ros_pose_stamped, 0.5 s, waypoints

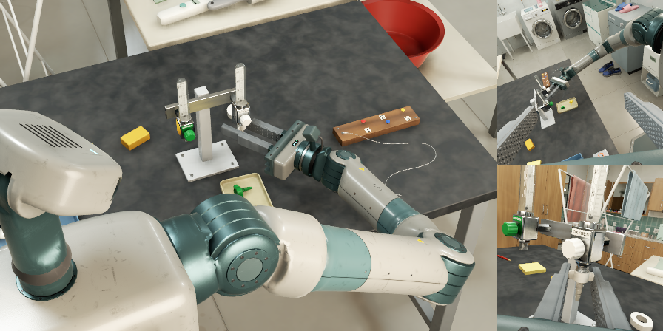R 600 -479 138, 85 53 -1, 53 -85 0, 30. L 466 59 585, -21 -83 -52, -95 31 -11, 128. Camera -565 27 1329, 63 -29 -72, -43 -90 -1
right_pose: {position: {x: 0.6001, y: -0.4793, z: 0.1376}, orientation: {x: -0.683, y: -0.195, z: -0.677, w: 0.193}}
right_gripper: {position: 0.0298}
left_pose: {position: {x: 0.4656, y: 0.0595, z: 0.5849}, orientation: {x: 0.490, y: -0.719, z: 0.326, w: 0.369}}
left_gripper: {position: 0.1280}

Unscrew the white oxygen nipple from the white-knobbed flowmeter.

right_pose: {position: {x: 0.6042, y: -0.4961, z: 0.1380}, orientation: {x: -0.702, y: 0.099, z: -0.699, w: -0.099}}
right_gripper: {position: 0.0000}
left_pose: {position: {x: 0.4679, y: 0.0613, z: 0.5838}, orientation: {x: 0.490, y: -0.719, z: 0.327, w: 0.369}}
